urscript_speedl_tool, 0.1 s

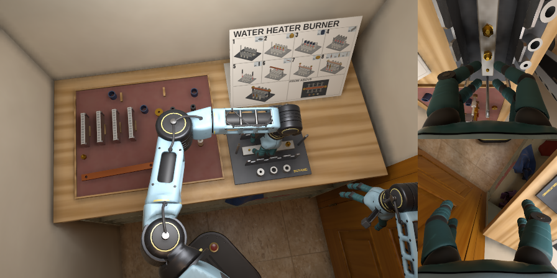R 462 942 88, 0 100 0, -68 0 73, 112, tips 19 -66 131, 19 66 131, -19 66 131, -19 -66 131. L 169 997 295, -21 98 -3, 13 0 -99, 19, tips 19 18 131, 19 -17 131, -19 -17 131, -19 17 131. Base. Camera 1077, 0 95 30, 100 0 0

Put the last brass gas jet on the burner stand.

speedl(in_tool([0.000, 0.000, 0.000, 0.00, 0.00, 0.00]), a=5) # right
rq_move(0) # right
set_thumb([0.000, 0.000, 0.000]) # right
set_index([0.000, 0.000, 0.000]) # right
set_middle([0.000, 0.000, 0.000]) # right
set_ring([0.000, 0.000, 0.000]) # right
speedl(in_tool([-0.130, -0.036, -0.185, 0.02, 0.08, 0.18]), a=5) # left
rq_move(205) # left
set_thumb([0.000, 0.000, 0.000]) # left
set_index([0.000, 0.000, 0.000]) # left
set_middle([0.000, 0.000, 0.000]) # left
set_ring([0.000, 0.000, 0.000]) # left
set_base([0.000, 0.000, 0.00])
